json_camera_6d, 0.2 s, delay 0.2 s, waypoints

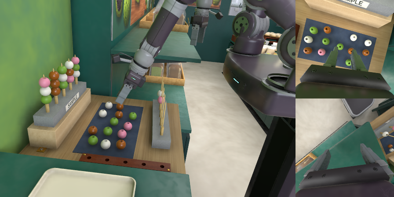R 244 -283 1112, -9 90 42, -50 32 -80, 94. L -103 -5 857, -51 78 36, 0 -42 91, 42. Base. Camera 450, 9 -90 -42
{"right": {"position": [0.244, -0.283, 1.112], "rotation": [0.862, 0.282, -0.421, -0.498, 0.323, -0.805], "gripper": 0.094}, "left": {"position": [-0.103, -0.005, 0.857], "rotation": [-0.860, -0.463, -0.215, -0.001, -0.420, 0.907], "gripper": 0.042}, "base": [0.000, 0.000, 0.000]}

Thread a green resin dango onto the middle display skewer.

{"right": {"position": [0.244, -0.283, 1.112], "rotation": [0.862, 0.282, -0.421, -0.498, 0.323, -0.804], "gripper": 0.094}, "left": {"position": [-0.130, 0.044, 0.859], "rotation": [-0.857, -0.465, -0.223, -0.009, -0.420, 0.908], "gripper": 0.042}, "base": [0.000, 0.000, 0.000]}
